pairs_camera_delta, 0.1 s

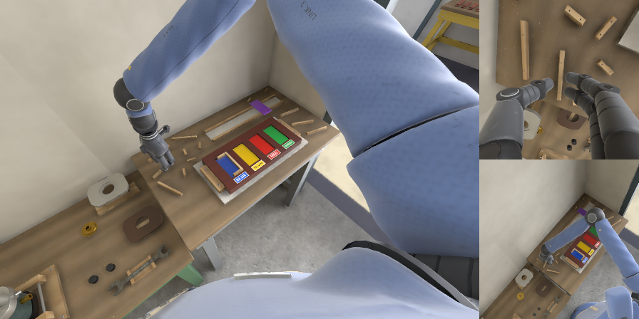R -327 11 852, -10 54 83, 83 51 -23, 20, tips 0 -22 177, 15 20 178, -15 20 178. Base. Head -13 53. Camera 744, 0 -60 -80

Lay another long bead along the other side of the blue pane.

position x=-2 y=+11 z=+17 rotation rx=+0.1 ry=-0.1 rz=+0.1 grip=-1 thumb thumb_x=+0 thumb_y=+0 thumb_z=+0 index index_x=+0 index_y=+0 index_z=+0 middle middle_x=+0 middle_y=+0 middle_z=+0 | base forward=+0 left=+0 turn_left=+0.0 | head pan=+0.0 tilt=-0.1
